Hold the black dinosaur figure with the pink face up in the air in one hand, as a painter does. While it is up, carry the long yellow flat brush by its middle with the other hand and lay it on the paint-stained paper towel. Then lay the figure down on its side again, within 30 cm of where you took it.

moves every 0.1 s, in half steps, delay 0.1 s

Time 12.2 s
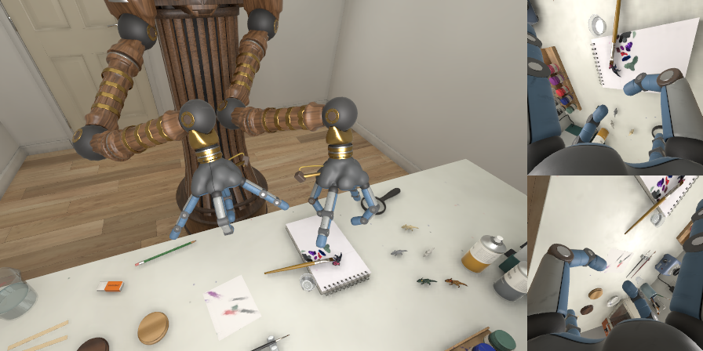C541 R481631351526587458508455411047t500467663i646500657m500533663r354500657e371607412 L555633357512590458419533548046t500533663i645500658m500467663r355500658e473602454

hold
hold
hold
L503512495507500503500t500497500m500505500
L502526486516500508500t500496500
L503538475526500510500
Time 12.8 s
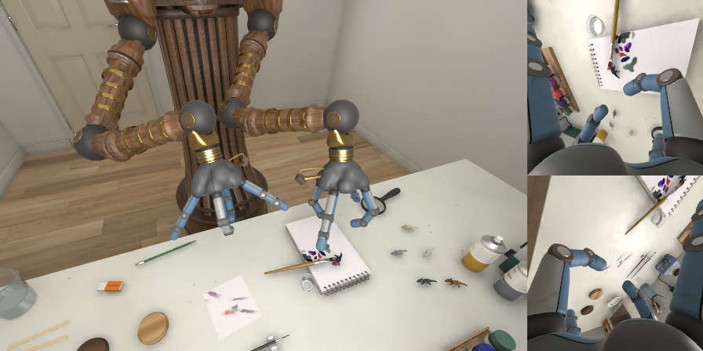C541 R481631351525587458508455411047t500467663i646500657m500533663r354500657e371608412 L555636357511592462418530549043t500532663i645500658m500469663r355500658e474602453

L506546470530502512500
L505544471528502511500t500498500m500502499
L503538475526502510500m500501500
L503534479522502510500
L503534484516500508500
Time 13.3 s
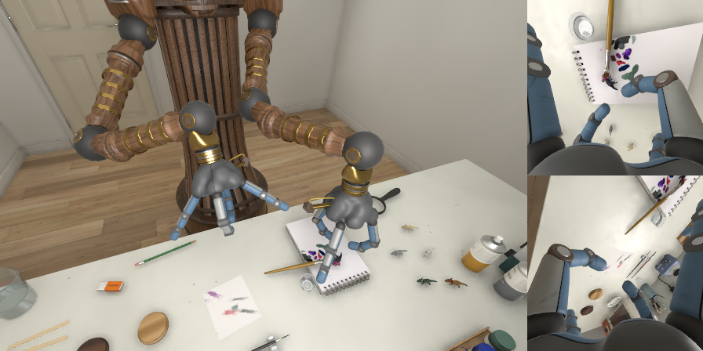C541 R481632351525587458508455411047t500467663i646500657m500533663r354500657e371608412 L555648349500599488417507555035t500528663i645500658m500473663r355500658e493589445

L503536490511500505500m500499500
L499534497505502504500
L501530503
L501528503
L499522502
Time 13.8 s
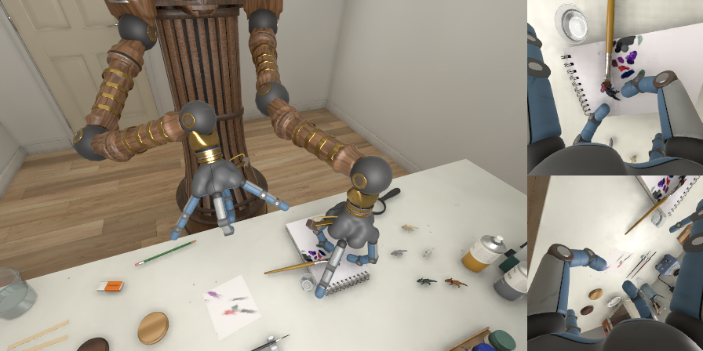C541 R481632351525587458508455411047t500467663i646500657m500533663r354500657e371608412 L555657347497600495417500556036t500528663i645500658m500472663r355500658e507583443

L500510504
L500502504
Lt500501501
hold
Rt500504500m500495500 Lt500496501m500505500
Rt500510500m500489500
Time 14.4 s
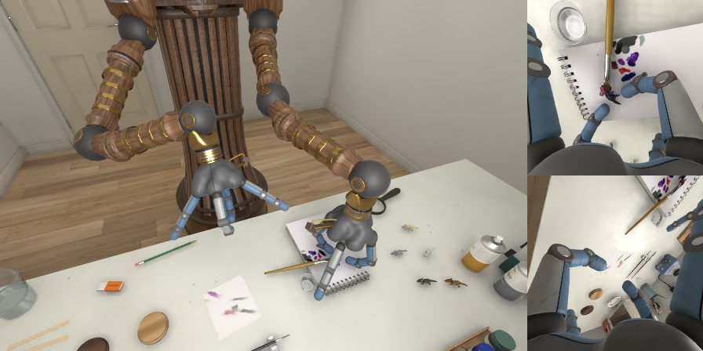C541 R481632351525587458508455411046t500467663i646500657m500533663r354500657e371608412 L555659347496600495417500556035t500527662i645500658m500472663r355500658e508584443

Rt500510500m500489500 Lm500505500
Rt500505500m500495500 Lt500496501m500505500
Rt500502499i499500500m500497498r501500500 Lt500496501m500505500
Rt500506496i497500503m500491494r503500503 Lt500496501m500505500
Rt500501500i499500500m500498499r501500500 Lt500495500m500505500
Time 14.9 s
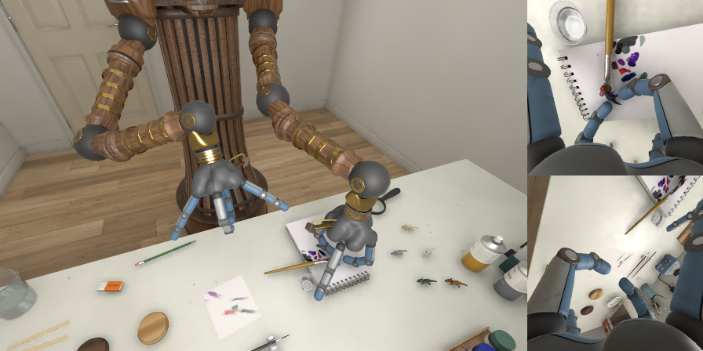C541 R481632351525587458508455411026t500477662i645500658m500523662r355500658e371608412 L555660347496600495417500556020t500519663i645500658m500480663r355500658e508585443

Rt500504498i496500503m500493497r504500503 Lt500495500m500505500
Rt500498502i500500499m500503503r500500499 Lt500495500m500505500
Rt500499502i505500496r495500496 Lt500500499m500501499
Ri509500492m500504503r491500492 Lt500498498i499500501m500503497r501500501
Li496500503r504500503
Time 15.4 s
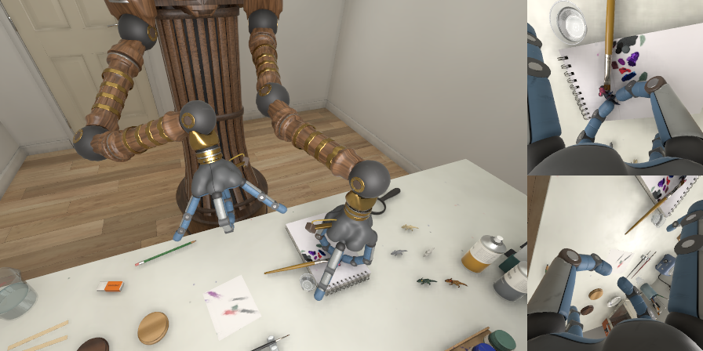C541 R481632351525587458508455411022t500479662i641500662m500520662r359500662e371608412 L555660347497600495417500556013t500516664i645500658m500484663r355500658e508585443

Ri504500496r496500496 L505496504t500497498i495500504m500504498r505500504
L508490506i495500504r505500504
R511500501 L513480506i494500505m500503499r506500505
R531508500501502503500i504500496r496500496 L517466506i493500505r507500505
R553516497502502505500 L523454511498498499500
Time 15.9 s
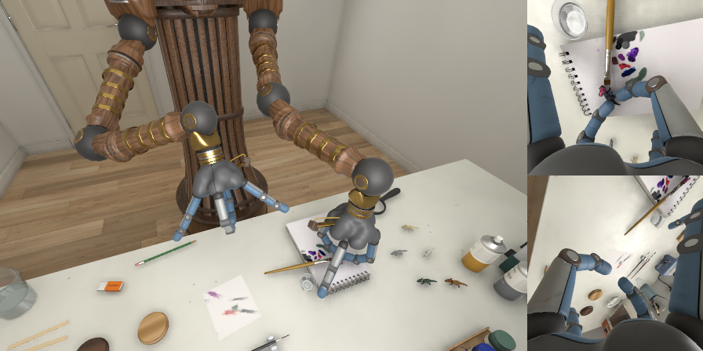C541 R482632350525587458508455411023t500478663i643500660m500521663r357500660e372608412 L557657347497600495417500556012t500516663i638500664m500484663r362500664e508584443

R567522495501502507500 L525448521493498497500e474502499
R571524495501502507500 L524444529488500492500i498500501r502500501e453518502
R571524495502502505500i504500496r496500496 L525444536485500490500e447528508
R574522494500502504500 L532446544481500489500
R579524494499502506500e586472493 L536446551480500486500
